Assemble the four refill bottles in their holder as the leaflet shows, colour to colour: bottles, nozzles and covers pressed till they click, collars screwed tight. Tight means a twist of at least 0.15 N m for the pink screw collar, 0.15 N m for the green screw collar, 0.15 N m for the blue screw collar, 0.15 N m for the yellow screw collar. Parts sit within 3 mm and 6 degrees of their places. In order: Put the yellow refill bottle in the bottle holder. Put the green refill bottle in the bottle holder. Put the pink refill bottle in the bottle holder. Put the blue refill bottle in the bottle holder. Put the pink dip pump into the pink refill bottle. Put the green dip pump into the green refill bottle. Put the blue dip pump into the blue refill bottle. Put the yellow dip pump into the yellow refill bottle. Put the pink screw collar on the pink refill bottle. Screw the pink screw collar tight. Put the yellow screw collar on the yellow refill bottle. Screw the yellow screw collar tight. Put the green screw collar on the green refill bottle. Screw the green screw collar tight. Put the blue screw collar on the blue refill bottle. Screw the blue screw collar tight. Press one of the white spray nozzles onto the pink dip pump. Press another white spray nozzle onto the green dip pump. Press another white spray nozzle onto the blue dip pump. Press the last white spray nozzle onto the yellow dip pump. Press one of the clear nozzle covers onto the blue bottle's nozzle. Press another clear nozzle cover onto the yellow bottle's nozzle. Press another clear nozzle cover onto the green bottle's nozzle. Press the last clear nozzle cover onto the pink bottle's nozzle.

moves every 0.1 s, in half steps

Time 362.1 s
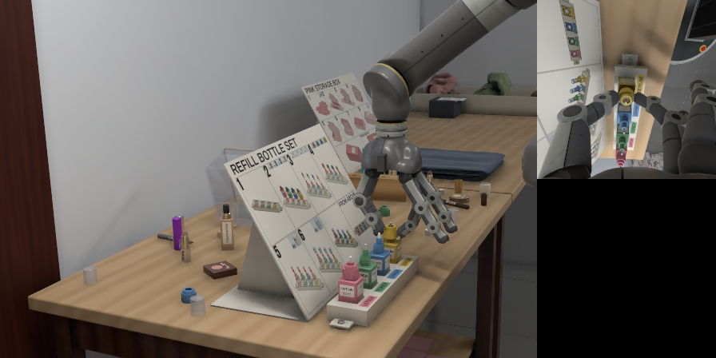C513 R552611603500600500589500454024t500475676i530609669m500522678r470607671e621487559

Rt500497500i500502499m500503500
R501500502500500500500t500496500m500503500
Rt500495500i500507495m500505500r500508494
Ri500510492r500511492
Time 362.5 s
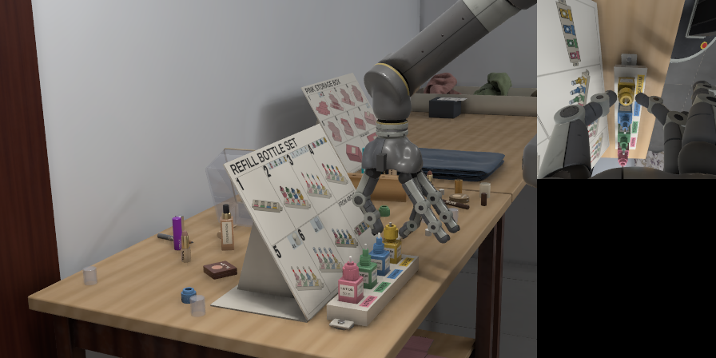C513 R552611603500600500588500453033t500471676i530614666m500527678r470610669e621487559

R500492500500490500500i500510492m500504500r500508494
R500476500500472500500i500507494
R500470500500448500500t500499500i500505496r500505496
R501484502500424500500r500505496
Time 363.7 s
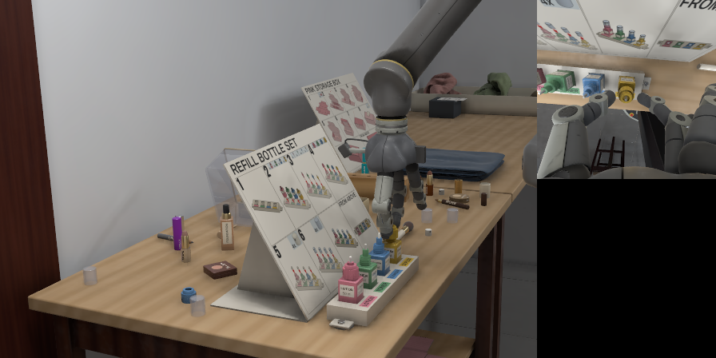C513 R552610603500600500538500593034t500470676i530624657m500528678r470619662e618468584

R500514500500472500500t500504500m500496500
R501506502500490500500t500504500m500496500
Rt500504500m500496500
Rt500504500m500496500
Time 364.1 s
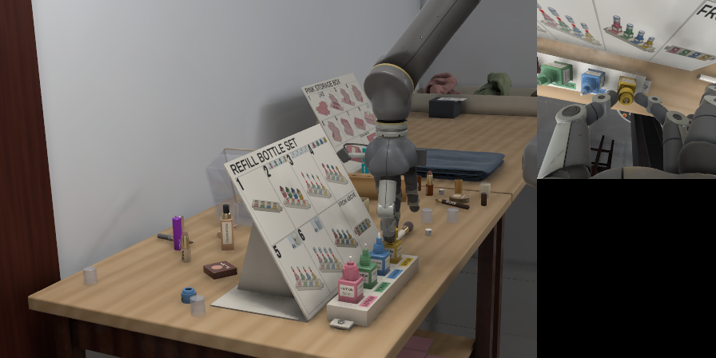C513 R552611603500600500530500595026t500474676i530624657m500523678r470619662e616468585

R500500500t500499500m500496500
R500500500500510500500t500502499m500497499
R500500500500532500500t500510497i500497502m500486495r500503497
R500500500500560500500t500517494i500494505m500476490r500499501
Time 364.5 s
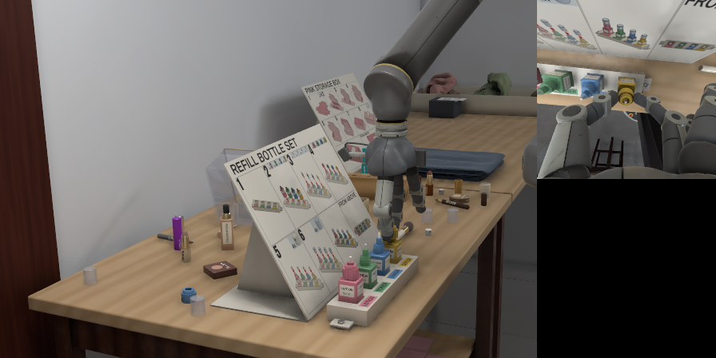C513 R552611603500600500547500588022t500476675i530622659m500521677r470618663e616469584

R500500497500588500500t500519493i500493506m500474489r500496504
R502500499500604500500t500519493i500492506m500473488r500494504e512532441
R500500500500608500500i500492506r500494504
R500500500500608500500t500518493i500492506r500492505
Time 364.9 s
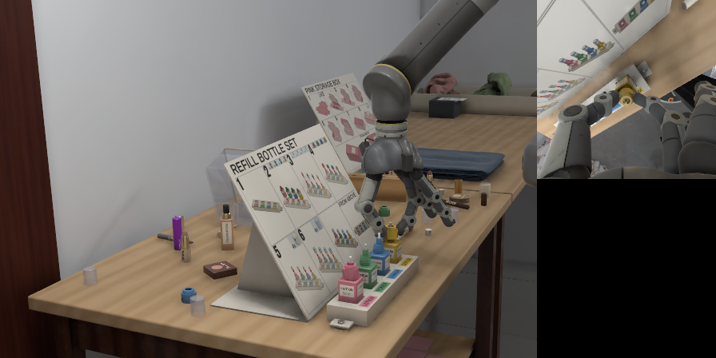C513 R552611603500600500596500528021t500477675i530613666m500521677r470611668e619476572

R500500500500610500500i500492505r500492505
R500500500500602500500t500510497i500497502m500485495r500497502
R500500500500582500500t500501500i500504497m500498500r500504497
R500500500498556501500t500499500m500501500r500506496
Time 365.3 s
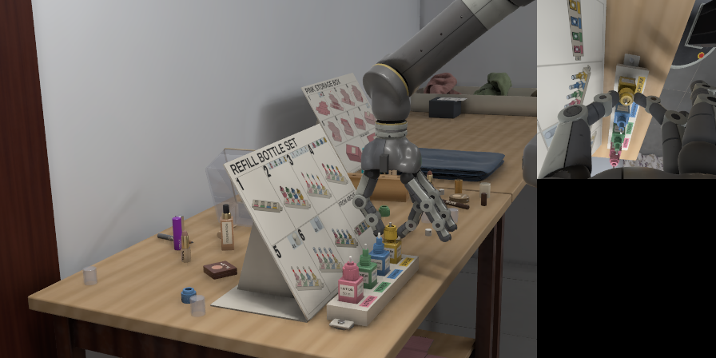C513 R552611603500600500591500459023t500476676i530611668m500522678r470608669e621485560

R500500500500524500500t500497500m500502500
R500500500500504500500t500497499m500503499
Rt500495500i500503498m500505500r500504498
R501500502t500495500i500507495m500505500r500508494
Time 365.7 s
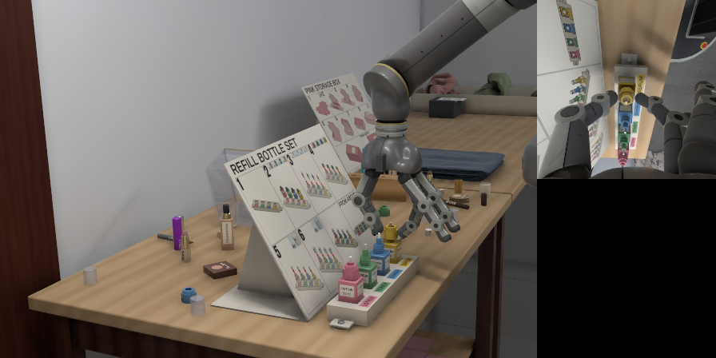C513 R552611603500600500588500453031t500472675i530615665m500526677r470614666e621487559

Ri500508493r500509493
R500498500500498500500i500507494r500508493
R500484500500482500500i500505496m500501500r500506495
R501470502500460500500i500503497
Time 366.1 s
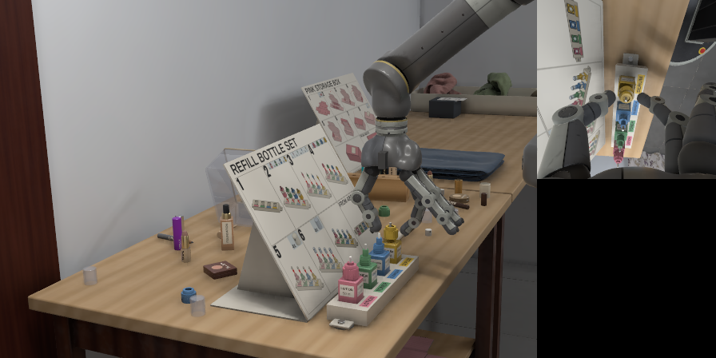C513 R552609603500600500593500463036t500469675i530622660m500529678r470623658e622485560

R501476502500436500500t500499500i500504496r500502498
R500492500500418500500
R500500500501410502500
R500500500501408502500
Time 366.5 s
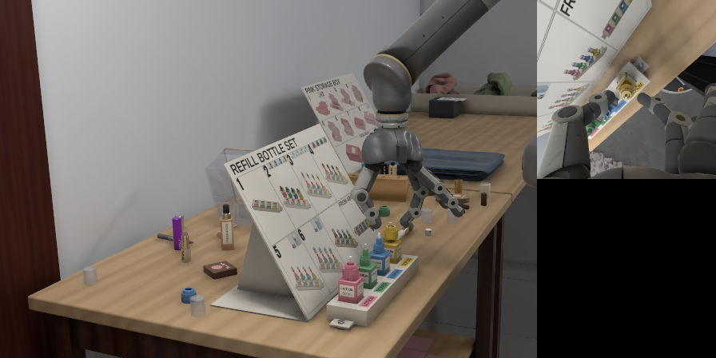C513 R552607603499600500597501526037t500468676i530624657m500529678r470624657e622476570

R500498500500408500500
R500500500500408500500
R500510500500406500500
R500518500500410500500t500503500m500498500
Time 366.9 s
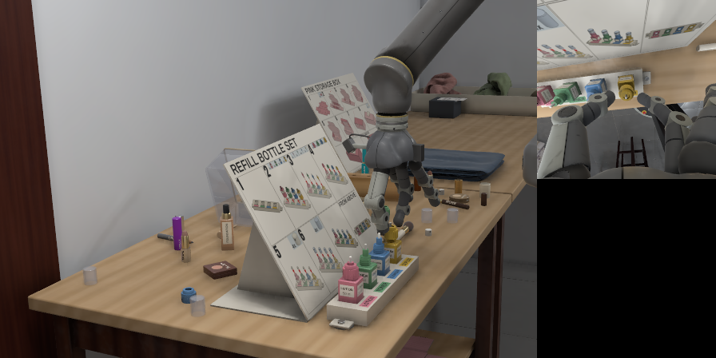C513 R552608603500600500555500584037t500468676i530624657m500529678r470624657e619469581

R500520500500434500500t500504500m500496500
R500516500500462500500t500504500
R503508500500482500500t500504500m500496500
Rt500504500m500496500
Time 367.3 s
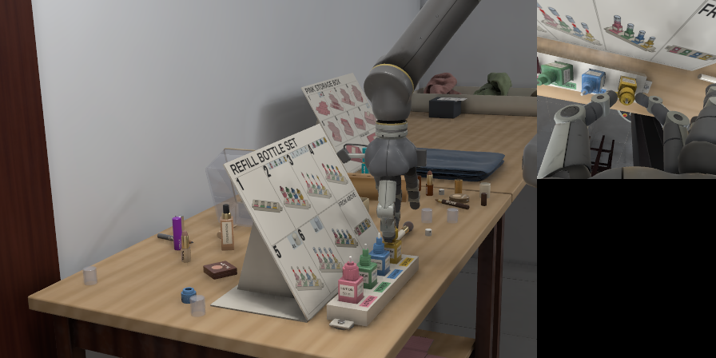C513 R552611603500600500530500595028t500473675i530624657m500524678r470624657e616468586

Rt500504500m500496500
R500500500t500504500m500496500
R500500500500504500500t500502500m500496499
R500500500500522500500t500509497i500495505m500485495r500495504
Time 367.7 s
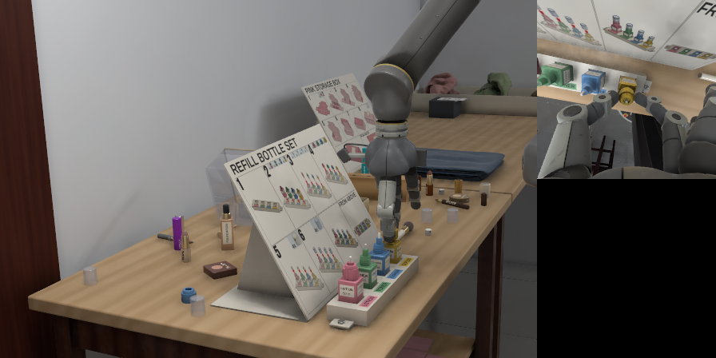C513 R552611603500600500531500595025t500475676i530624657m500523678r470624657e616468585

R500500500500544500500t500515494i500493506m500475489r500493506
R500500500500574500500t500518493i500493506m500473488r500492506
R500500500500598500500t500518493i500492506m500472488r500492506
R500500500500608500500t500518493i500492506m500473488r500492506
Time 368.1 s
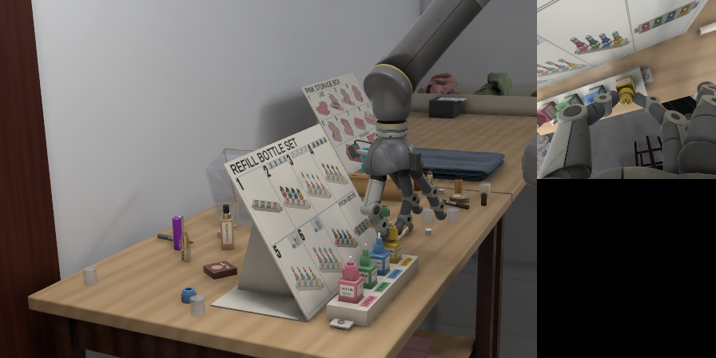C513 R552611603500600500582500557021t500477675i530615665m500520677r470615665e617472578

R500500500500608500500i500492506r500492505
R500500500500610500500i500492505r500492505e512546433
R500500500500608500500t500515495m500478492
R500500500500590500500t500506498i500501499m500491497r500501500
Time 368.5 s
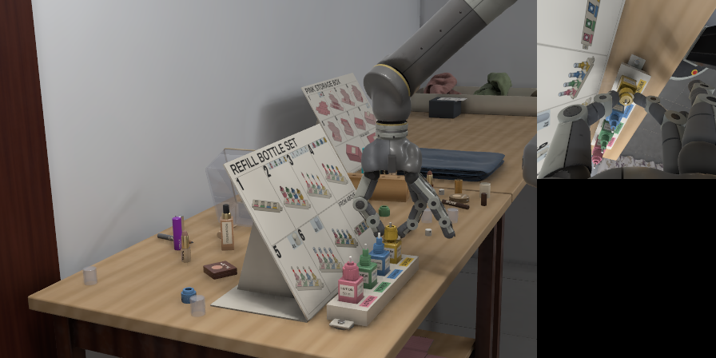C513 R552611603500600500597500477021t500477675i530606671m500521677r470606670e620482564

R500500500500570500500t500499500i500506497m500501500r500505497
R500500500500540500500t500498500m500502500
Rt500497500m500502500
R501500502500500500500t500496500m500503500
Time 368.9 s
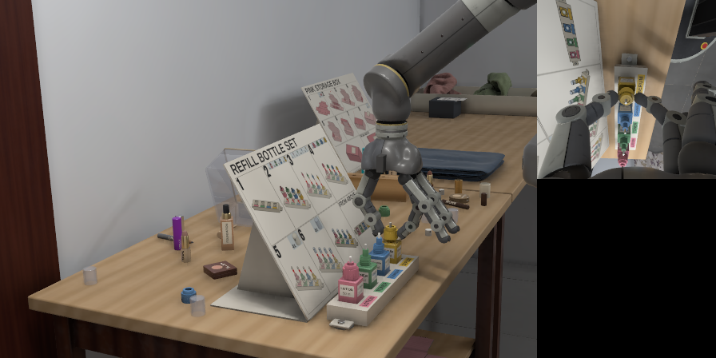C513 R552611603500600500588500453027t500474675i530613667m500524678r470611667e621487559

R501500502500500500500t500494500i500505496m500505500r500506496
Ri500508494m500505500r500509493
Ri500508493r500510492
R500494500500492500500i500507494r500507494
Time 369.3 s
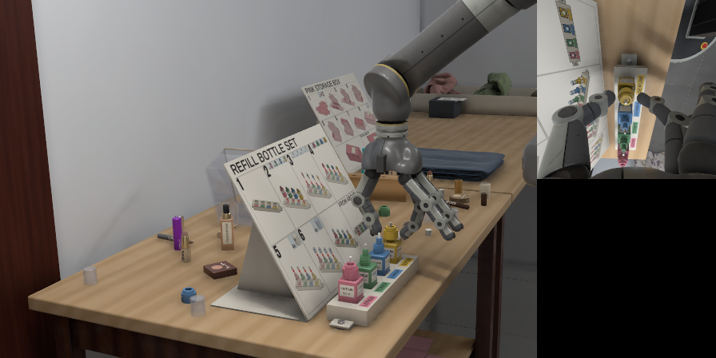C513 R552611603500600500589500454037t500469675i530620661m500528678r470620660e621487559

R500478500500472500500i500505495m500501500r500505496
R500470500500448500500
R501482502500424500500i500502498
R501496502500408500500
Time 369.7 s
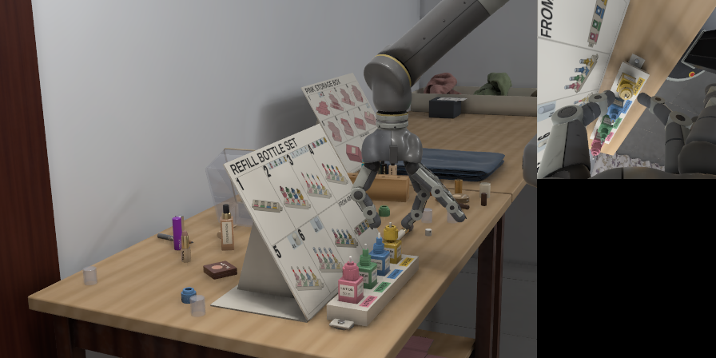C513 R552607603500600500600500500038t500468675i530624657m500529678r470624657e622479566

R498500501500402500500
R500498500500404500500
R500498500500404500500
R500504500500402500500
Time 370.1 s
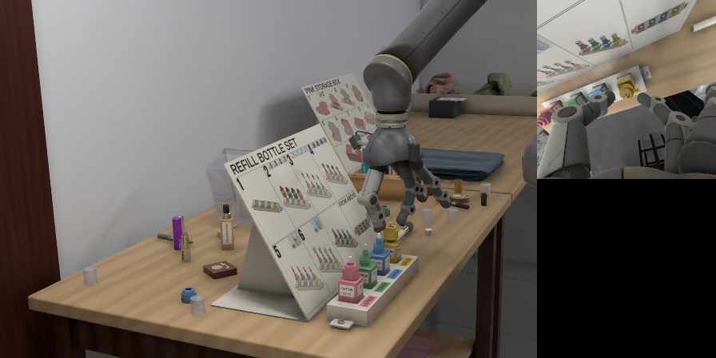C513 R552607603500600500573500569038t500468675i530625657m500529678r470624657e620471578

R500514500500402500500
R500520500501414502500t500504500m500496500
R500518500500442500500
R501512502500470500500t500504500m500496500
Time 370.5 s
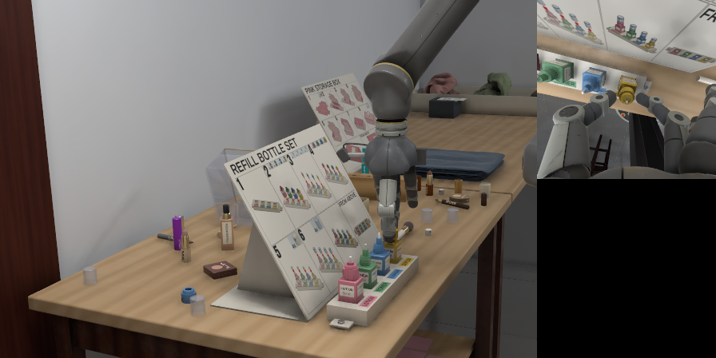C513 R552611603500600500525500597032t500471675i530624657m500526678r470624657e616468586

R501506502500488500500t500504500m500496500
Rt500504500m500496500
R500500500t500504500m500496500
Rt500504500m500501500
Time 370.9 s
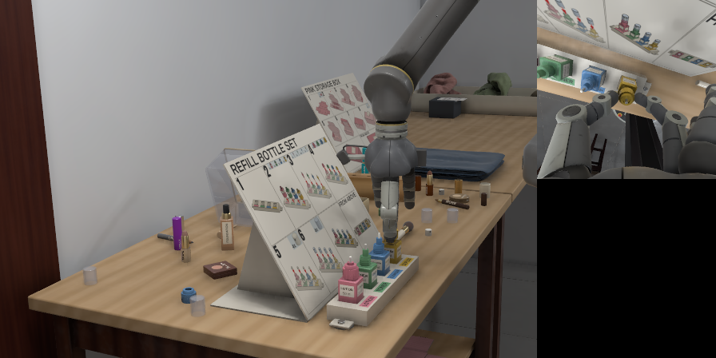C513 R552611603500600500522500598025t500475676i530624657m500523678r470624657e615468587

R500500500500510500500t500501500m500496499
R500500500500530500500t500508497i500496504m500485494r500495504
R500500500500556500500t500514494i500493506m500474489r500493506
R500500500500584500500t500517493i500493506m500472488r500492506
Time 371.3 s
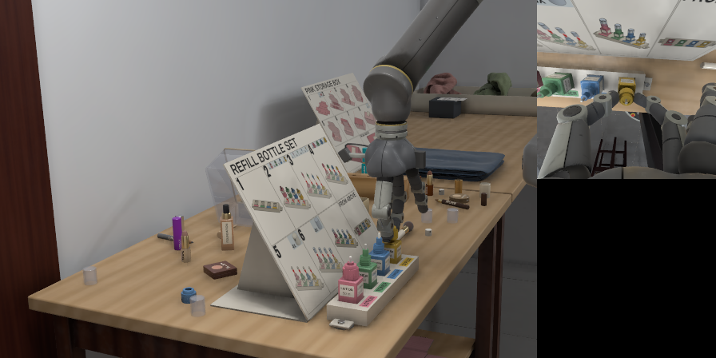C513 R552612603500600500552500585021t500476675i530620661m500521677r470619661e616469584

R500500500500604500500t500517493i500492506r500492506
R500500500500610500500i500492506r500492506
R500500500500610500500i500492506r500492505
R500500500500608500500i500492505r500492505e515544436
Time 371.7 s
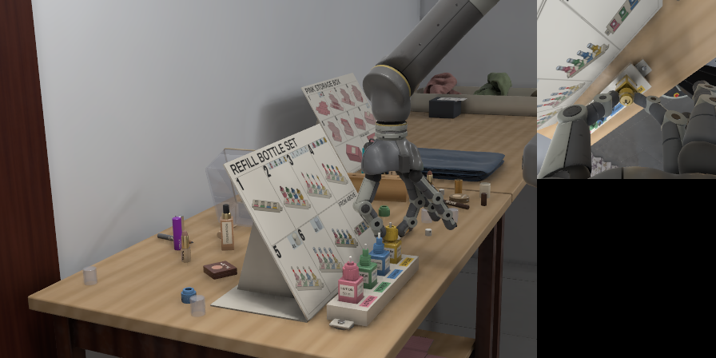C513 R552612603500600500599500517021t500477675i530611668m500521677r470609668e618476572

R500500500500604500500t500510496i500497502m500483494r500497502
R500500500500596500500t500502499i500503498m500497499r500504498
R500500500500576500500t500499500i500506496m500501500r500506497
R500500500500538500500t500498500m500502500
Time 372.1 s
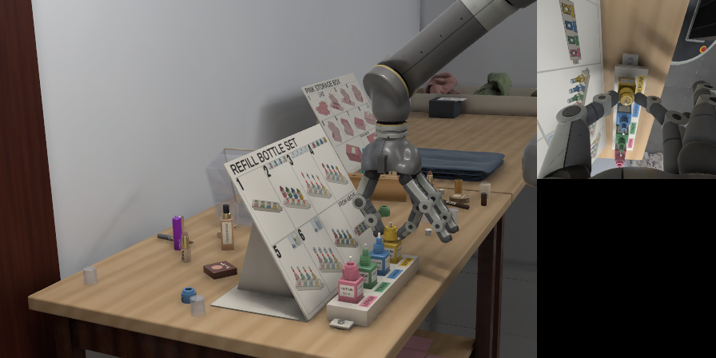C513 R552612603500600500589500454024t500475675i530612667m500523677r470613667e621486560

Rt500497500m500503500r500501499
R501500502500500500500t500495500i500503498m500505500r500502498
Rt500495500i500506495m500505500r500507495
Rt500496501i500508494r500509493
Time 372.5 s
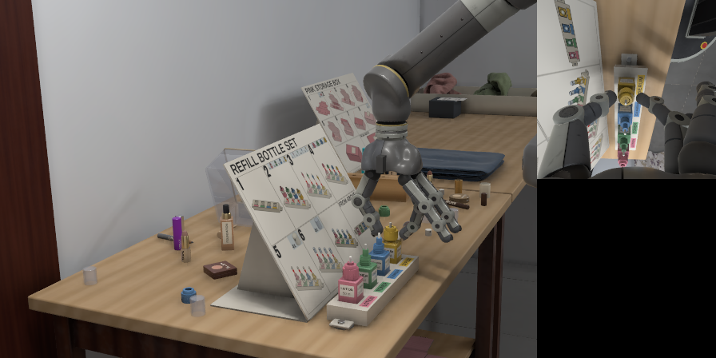C513 R552612603500600500588500453034t500470675i530617663m500528677r470618663e621487559

R500492500500492500500i500508494r500508494
R500476500500472500500i500505496m500501501r500505496
R500470500500448500500i500502498r500503497
R501482502500424500500
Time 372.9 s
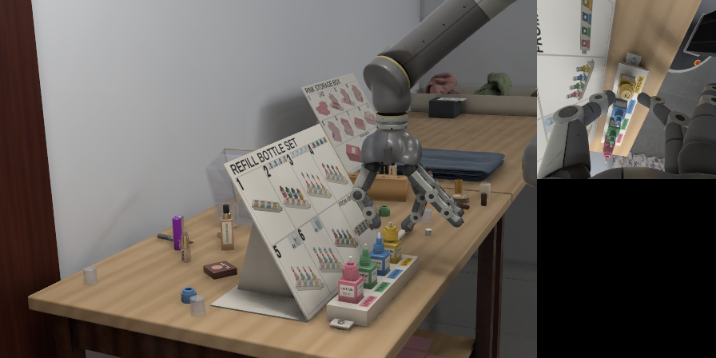C513 R552607603500600500598500481037t500469676i530623659m500529678r470622659e622481563

R500496503500408500500i500502498r500502498
R500500500500404500500
R500500500501402502500
R500500500501402502500
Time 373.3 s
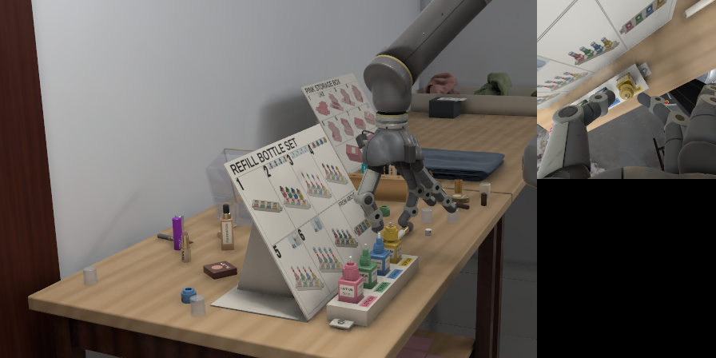C513 R552607603500600500589500546037t500469676i530622659m500529678r470623659e621472575

R500504500500404500500
R500512500500404500500i500503497
R500518500500414500500t500505500i500502498m500494500r500502498
R500518500500442500500
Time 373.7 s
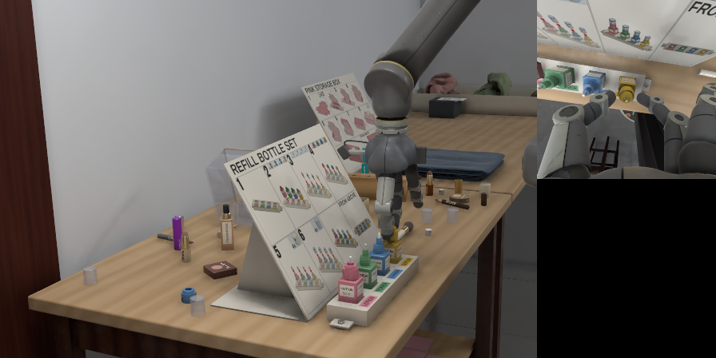C513 R552610603500600500531500595033t500471676i530622660m500526678r470623659e617468586

R500514500500468500500t500505500m500494500
Rt500505500i500503497m500494500
Rt500505500m500499500
Rt500505500
R500500500500500500500t500505498i500503498m500489496r500501499
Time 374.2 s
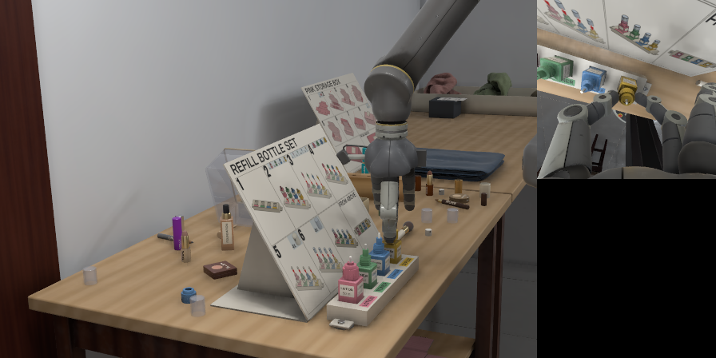C513 R552612603500600500522500597025t500476676i530621660m500524679r470622659e615468587

R501500502500508500500t500511495i500499500m500477491r500498502
R501500502500530500500t500518492i500495504m500468486r500494505
R500500500500558500500i500492506m500470487r500492506
R502500499500586500500i500492506r500492506
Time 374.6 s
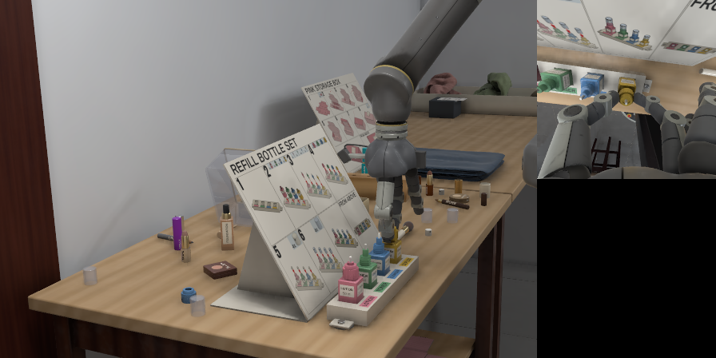C513 R552612603500600500538500592021t500476675i530619662m500521678r470617663e616469584

R500500500500602500500t500518493i500492506r500494504
R500500500500608500500i500492505r500498501
R500500500500610500500i500492505
R500500500500610500500i500492505r500503498
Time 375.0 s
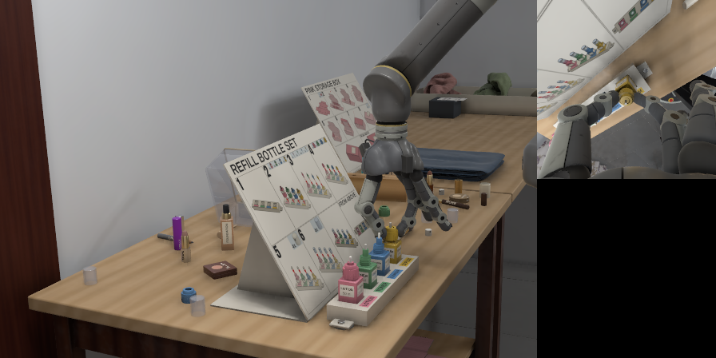C513 R552612603500600500593500538021t500477675i530608669m500521678r470605672e618476572

R500500500500606500500t500511496i500497502m500482493r500503498
R500500500500596500500t500502499i500503498m500497499r500502499
R500500500498574501500t500499500i500505497m500501500r500501499
R500500500500538500500t500498500m500502500
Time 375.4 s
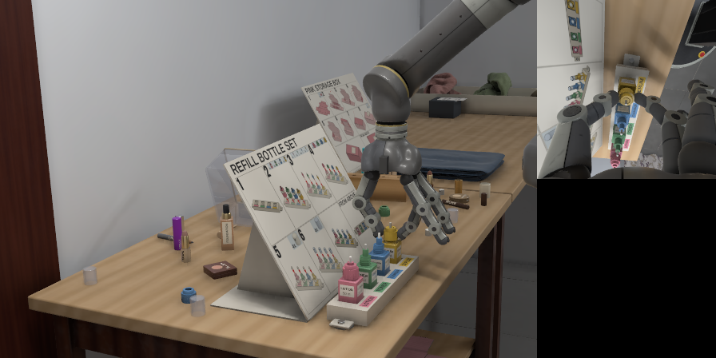C513 R552612603500600500590500457024t500475675i530607670m500523678r470604673e620485561

R500500500500510500500t500497500m500503500
Rt500494500i500504497m500506500r500507496
Rt500494500i500509493m500506500r500516489
Rt500496500i500512491r500513491
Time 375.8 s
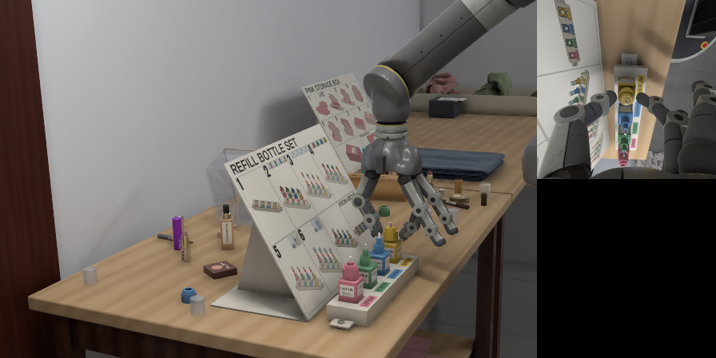C513 R552612603500600500588500453032t500471676i530610668m500527678r470603674e620486560

R500490500500486500500i500511492r500515489
R500472500500466500500i500508494r500511492
R501472502500440500500
R501488502500418500500r500506495
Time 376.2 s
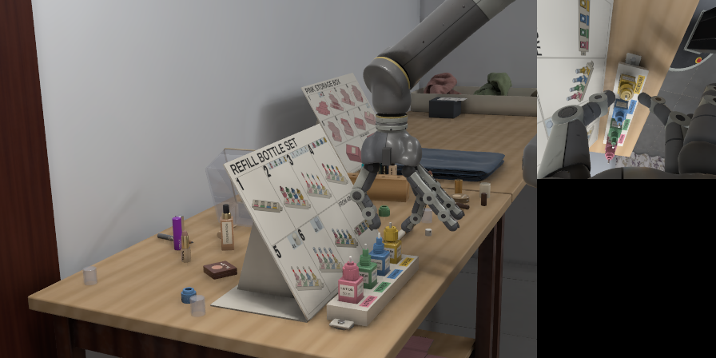C513 R552608603500600500598500478038t500469676i530624658m500530678r470619662e622480565

R500498500500406500500i500501499r500506495
R500500500501402502500
R500498500501402502500
R500498500500404500500r500502498
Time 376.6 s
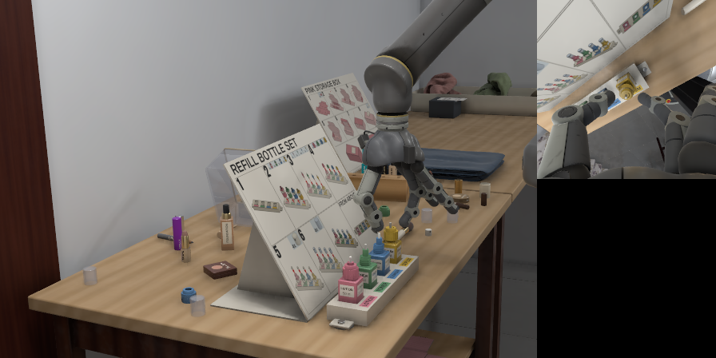C513 R552607603499600500586501551038t500468676i530624658m500530678r470623659e620471577

R500506500500404500500
R500516500500402500500m500498500
R500520500500422500500t500504500m500494500
R500518500500452500500
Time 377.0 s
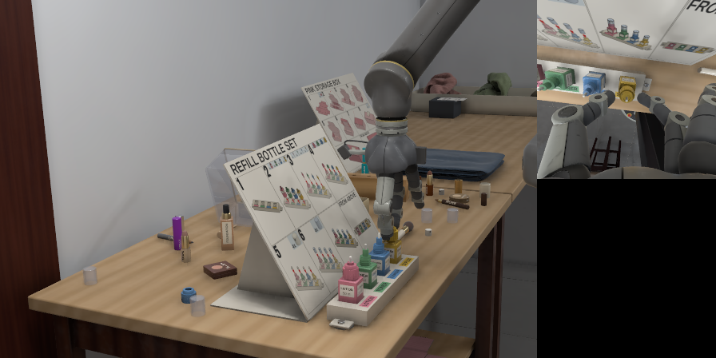C513 R552610603500600500533500594036t500469676i530623658m500528678r470622659e616468587

R501512502500476500500t500504500m500494499
R501504502500492500500t500504500m500494499
Rt500504500m500495500
Rt500504500m500501500
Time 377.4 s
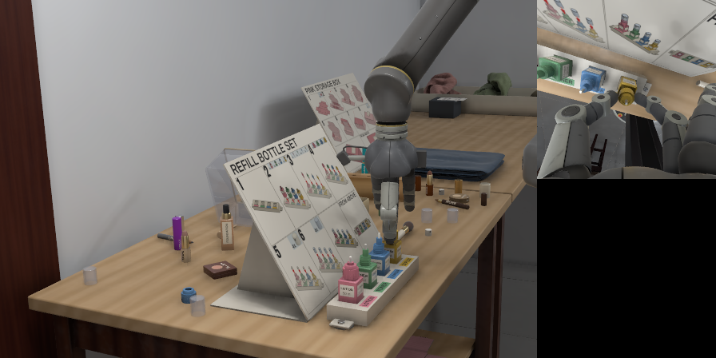C513 R552612603500600500522500598025t500474676i530623658m500522678r470622659e615468588

Rt500504500m500501500
R500500500500514500500t500503499i500501499m500492497r500502498
R500500500500538500500t500509497i500498502m500480493r500499501
R500500500500566500500t500516494i500494505m500471488r500495504e508516462
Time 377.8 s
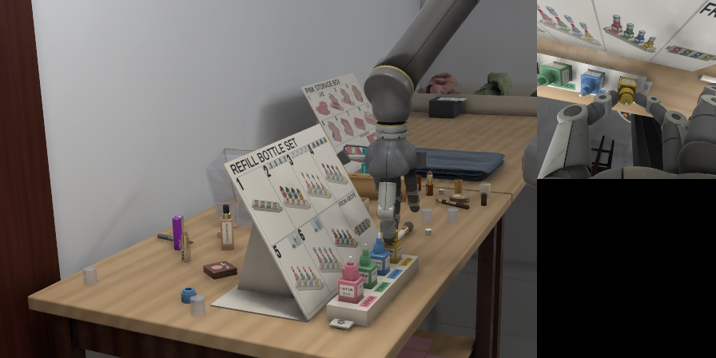C513 R552612603500600500535500594022t500476676i530622659m500521678r470622660e615469586

R500500500500592500500t500517493i500491507m500471487r500492506
R499500498500606500500t500518493i500491507r500491507
R499500498500610500500i500494504m500472488r500492506
R500500500500610500500i500497502r500492505
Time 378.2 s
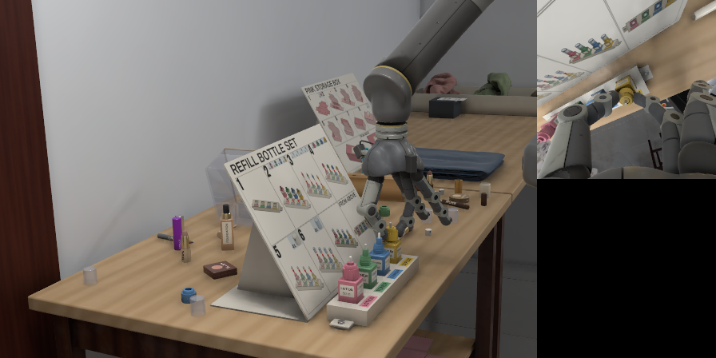C513 R552612603500600500591500541020t500477675i530609670m500520677r470612667e618475574

R500500500500608500500i500501500m500473488
R500500500500602500500t500508497i500502498m500486495r500501500
R500500500500594500500t500499500i500503498m500500501r500505497
R500500500500564500500t500498500i500500501m500501500
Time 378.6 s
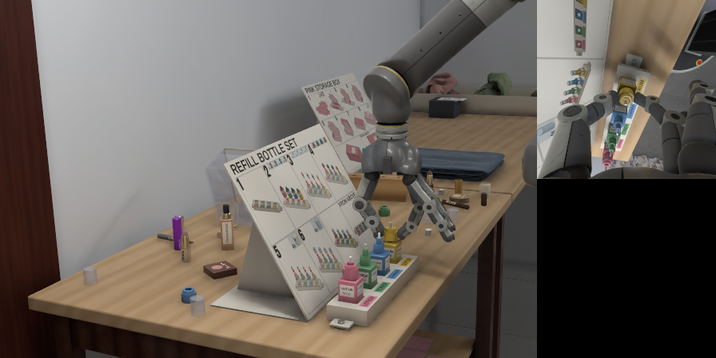C513 R552612603500600500593500464022t500476675i530609670m500521678r470610669e620484562

R500500500500526500500t500497500i500498502m500502500
Rt500497500i500499500m500503499
Rt500494500i500506496m500507500r500505496
Rt500496500i500512491r500509493
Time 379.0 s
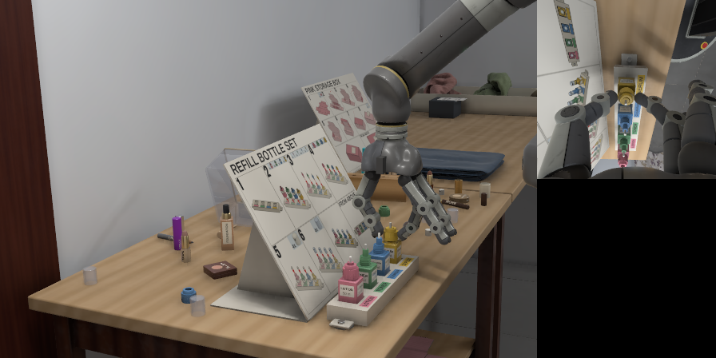C513 R552612603500600500588500453030t500472676i530609670m500525678r470613667e620486560

R500498500500496500500t500497500i500513490r500510492
R500484500500480500500i500510492r500508494
R501470502500458500500i500507494r500505496
R501476502500432500500
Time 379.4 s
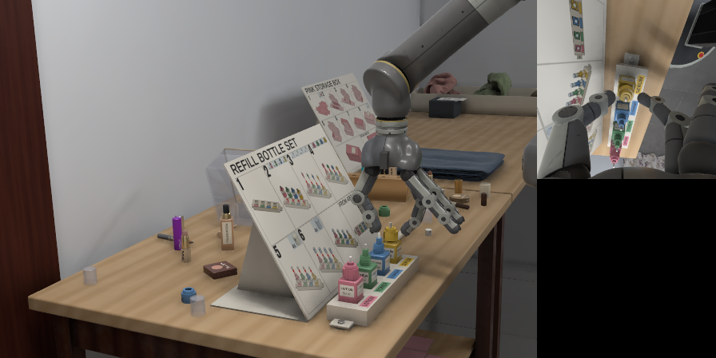C513 R552609603500600500595500469037t500469676i530623659m500529678r470623658e622482563

R501492502500412500500r500501499
R498498501500402500500i500503498r500501499
R498500501500400500500
R500508500500400500500i500502498
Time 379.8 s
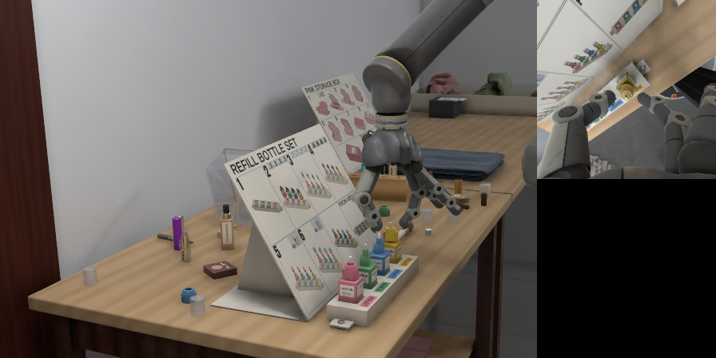C513 R552608603500600500591500540037t500469676i530624658m500529678r470624657e620473576

R500518500501404502500t500503500m500497500
R500520500501428502500t500504500m500495500
R500516500500458500500t500504500m500495500
R502510499500482500500t500504500m500495500
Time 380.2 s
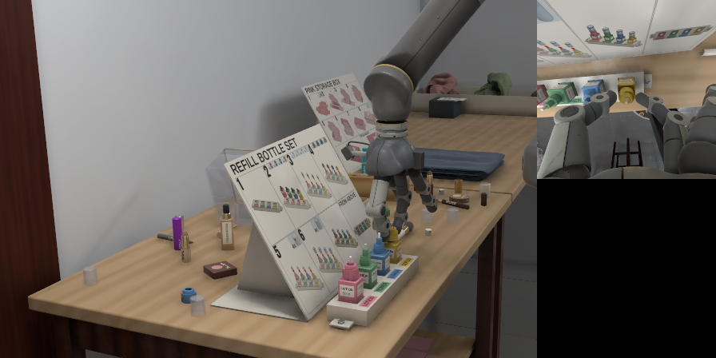C513 R552612603500600500556500583030t500472676i530625657m500525678r470625657e616470583

Rt500504500m500495500
R501500502500500500500t500504500m500499500
Rt500504501
R500500500500504500500t500502499i500499501m500494498
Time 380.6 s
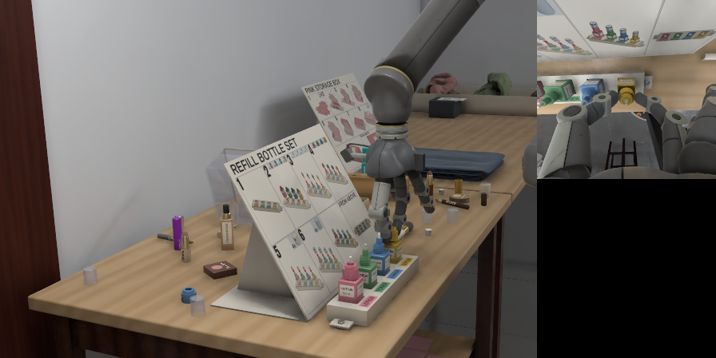C513 R552612603500600500554500584025t500475676i530625657m500524678r470625657e616470583

R500500500500522500500t500509497i500494505m500482494r500496503
R500500500500546500500t500516494i500493506m500472489r500493506
R500500500500574500500t500518492i500492506m500471487r500493506
R500500500498596501500t500519492i500492506m500471487r500492506
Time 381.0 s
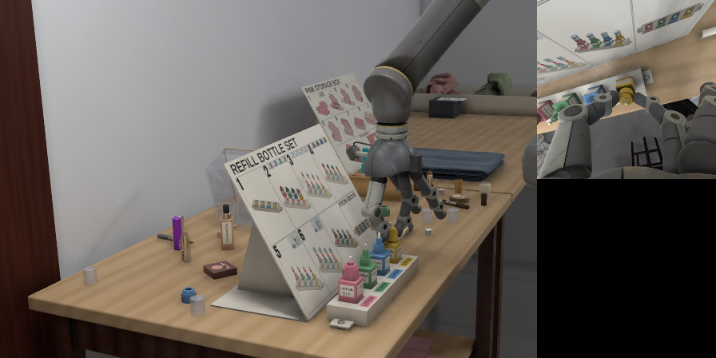C513 R552612603500600500580500561021t500476675i530618662m500521678r470619662e617473578

R500500500498608501500i500492506r500492506
R500498500500610500500t500515495m500476491r500495504
R500500500500608500500t500506498i500501499m500491497r500501499
R500500500500602500500t500499500i500505496m500501500r500505496
